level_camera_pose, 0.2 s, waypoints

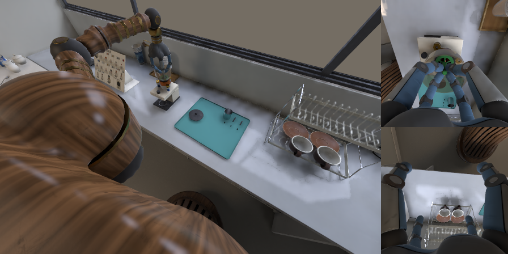R 574 337 -72, 0 100 0, -30 0 95, 195, tips 0 -110 179, 109 0 179, 0 109 179, -109 0 179. L -191 495 815, 0 100 0, -27 0 96, 14, tips 0 17 179, 17 0 178, 0 -17 179, -17 1 178. Base. Camera 1640, 0 82 57, 100 0 0
R643584232500600500470500595195t500500500i500500500m500500500r500500500 L452624454500600500473500596014t500500500i500500500m500500500r500500500 B500500500

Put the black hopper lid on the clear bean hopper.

R644584232500600500469500595195 L452621454500600500473500596015r499499500
